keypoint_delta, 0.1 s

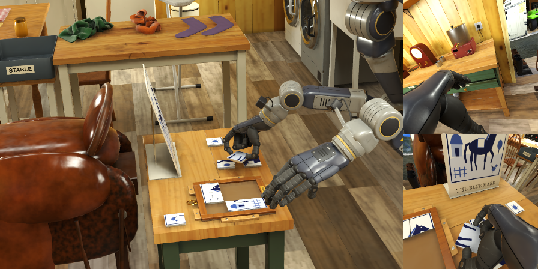R 70 879 1733, -26 89 -37, -78 3 62, 29, tips 17 18 107, 16 78 108, 6 45 63, -10 42 57, -22 42 51. L 152 696 1199, -38 92 13, 83 28 48, 96, tips 15 12 123, 21 -106 124, 4 -106 125, -13 -107 122, -28 -104 102. Base. Camera 931, -2 42 91, 100 4 0

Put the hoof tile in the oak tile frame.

R514500467473499513505500502t500506498i501491498m500500500r500500500l500500500 L500500500500500500500500500 B500500500
